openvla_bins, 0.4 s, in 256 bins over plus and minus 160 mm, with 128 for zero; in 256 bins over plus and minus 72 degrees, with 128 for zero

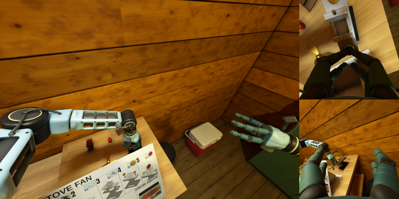R 353 97 430, -76 -35 55, 62 -14 77, 112, tips 19 -66 131, 19 66 131, -19 66 131, -19 -66 131. L -95 262 608, 0 78 62, 100 6 -7, 5, tips 19 11 131, 19 -10 130, -19 -11 131, -19 11 131. Base. Camera 714, 0 -78 -62

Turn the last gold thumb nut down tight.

128 128 128 128 128 128 255 128 128 128 128 128 128 128 128 128 128 128 128 119 123 133 128 189 175 17 128 128 128 128 127 129 128 128 128 128 128 128 128 128 128
